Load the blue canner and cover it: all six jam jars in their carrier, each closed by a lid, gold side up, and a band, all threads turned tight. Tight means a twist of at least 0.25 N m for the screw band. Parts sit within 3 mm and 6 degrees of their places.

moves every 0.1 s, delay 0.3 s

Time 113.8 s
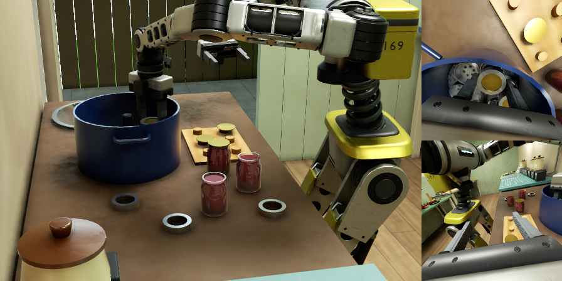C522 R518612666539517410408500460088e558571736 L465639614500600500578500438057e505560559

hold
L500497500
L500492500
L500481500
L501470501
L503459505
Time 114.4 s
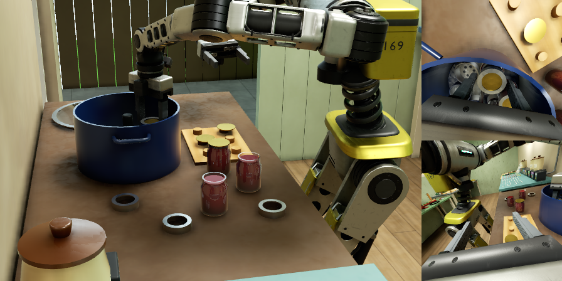C522 R518612666539517410408500460088e558571736 L465638614500600500578500438065e505560559

L508457512
L520468525
L533485534e506485521
L545502531e506487516
L551514520
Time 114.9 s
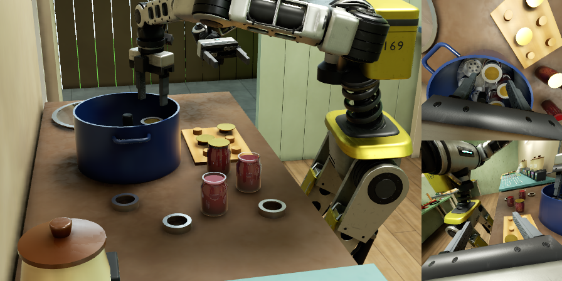C522 R518612666539517410408500460088e558571736 L467622617500600501578501438065e506551558

L550528505
R500500500 L544538495
L532546492500500499500
L520548493
L510539496
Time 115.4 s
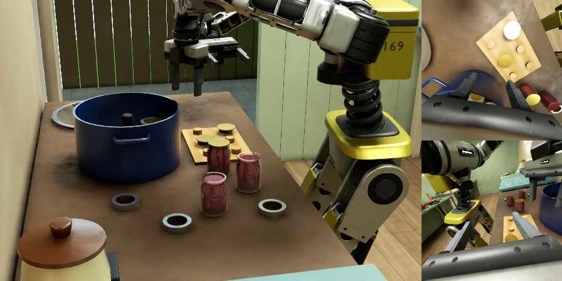C522 R518612666539517410408500460088e558571736 L489624629499600500578501438065e509545563

L504526499
L500512500
hold
hold
L500500500
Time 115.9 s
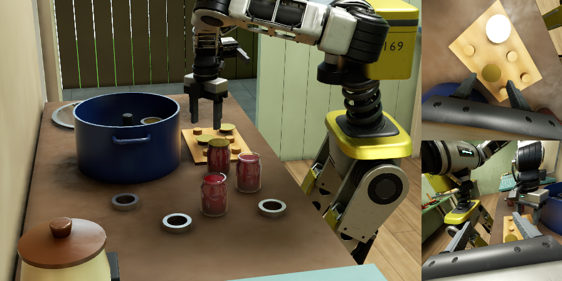C522 R518612666539517410408500460088e558571736 L500645626500600500578500438065e507553564

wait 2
L500508499
L499516499
L499518500e498515500
L500514501e498515499
L500508500e499509500
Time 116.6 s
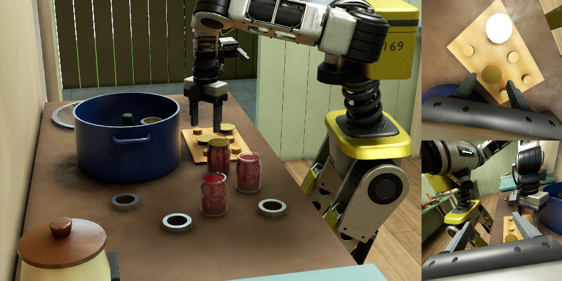C522 R518612666539517410408500460088e558571736 L499647626500600500578500438065e507555565

L500504500e500503499
Le500501501
L500500500500500500482
hold
hold
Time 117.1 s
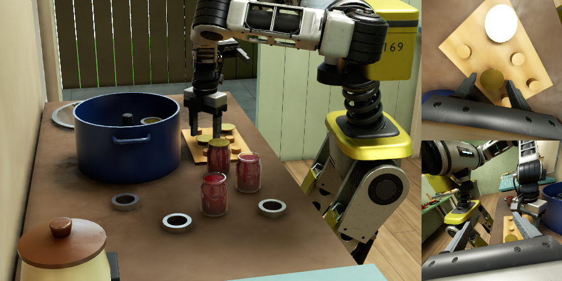C522 R518612666539517410408500460088e558571736 L499653626500600500578500438065e506560565

hold
L500499500
L500494500500500500495
L500486498
L501472490
L501461479
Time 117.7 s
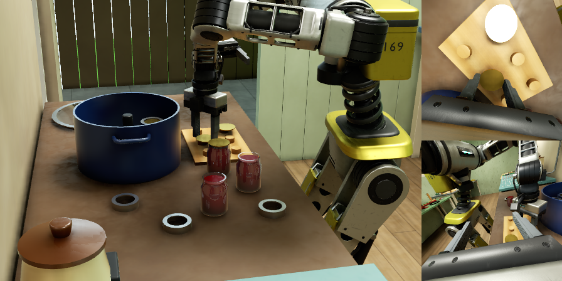C522 R518612666539517410408500460088e558571736 L499653626500600500578500438050e506560565

L501462463
L502470448
L502480440
L502488437
L503494436e518489443
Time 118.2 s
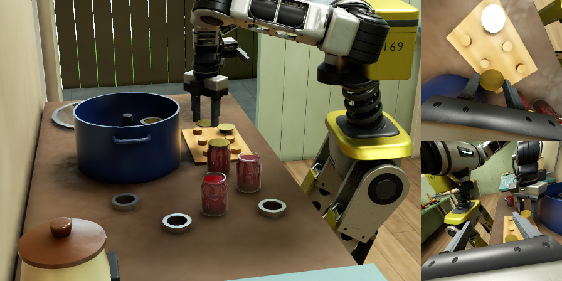C522 R518612666539517410408500460088e558571736 L500639617500600500578500438050e507549554

L503497435e523492444
L503499435e528497444
L502501435e533508440
L502501436e538520439
L503501436e544527442
